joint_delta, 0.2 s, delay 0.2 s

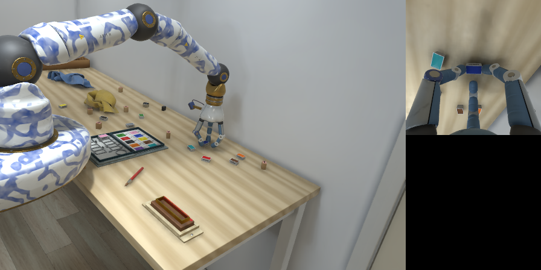R joints -9 69 -20 57 22 57 4, 668 -7 19, -1 0 -100, 96 -27 -1, 32, tips 0 -24 146, 21 13 147, -20 12 146. Torso joints 572. Base. Camera -121 -761 517, 65 65 -40, 74 -67 12

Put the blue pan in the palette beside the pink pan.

R459401493636498467516485t500502499i497497499m501500500 B500500500
